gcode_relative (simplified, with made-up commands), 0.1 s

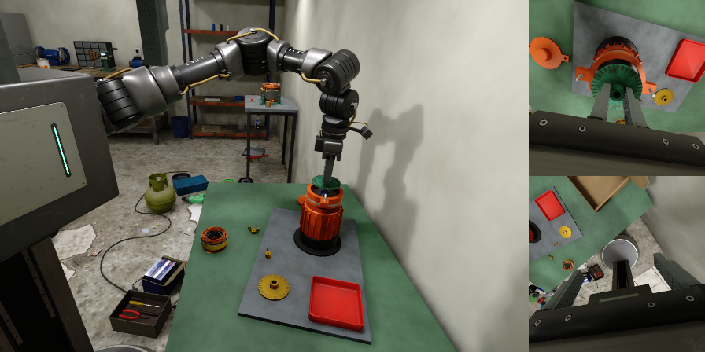R 452 -64 1354, 0 0 -100, 0 -100 0, 110. L 544 510 1018, 0 0 -100, 19 -98 0, 22. Base. Camera 647 -216 1372, -33 83 -45, 92 39 4

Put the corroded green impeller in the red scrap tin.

T2 G91 G1 X-0.1 Y-0.1 Z1.4 A0.0 B0.0 C0.0 S0.0
